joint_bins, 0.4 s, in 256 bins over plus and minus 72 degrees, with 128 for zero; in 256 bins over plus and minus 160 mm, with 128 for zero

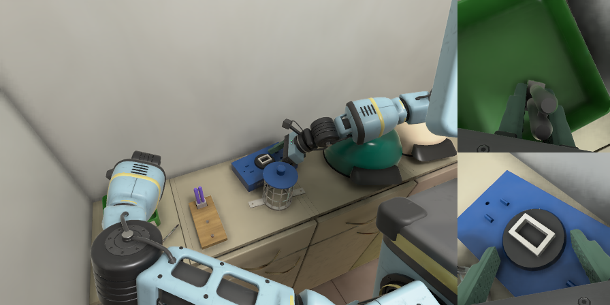R joints 109 12 -110 83 -107 26 26, 577 95 54, 38 61 -69, 85 -53 0, 80. L joints 116 56 -119 70 79 -63 76, 587 555 37, 22 33 -92, 83 -56 0, 17. Torso joints 469. Base. Camera 56 400 690, 68 -20 -71, -34 -94 -6

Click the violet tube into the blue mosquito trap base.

128 128 128 128 128 128 128 184 128 128 128 128 128 128 128 84 128 128 128 128
